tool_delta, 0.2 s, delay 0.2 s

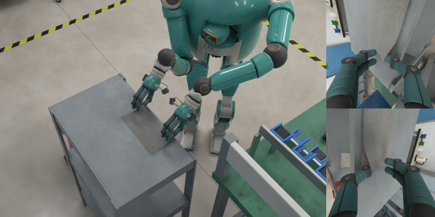R -91 1220 997, -48 68 -55, -44 -73 -52, 18, tips 0 -18 145, 12 17 146, -12 17 147. L 31 1220 852, -53 69 -48, 53 72 45, 18, tips 0 18 145, 12 -17 147, -12 -17 146. Camera 2152, 1 78 63, 100 -1 0

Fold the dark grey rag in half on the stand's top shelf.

R500486485501499499499t500500500i500500500m500500500 L494511487500501500500t500500500i500500500m500500500
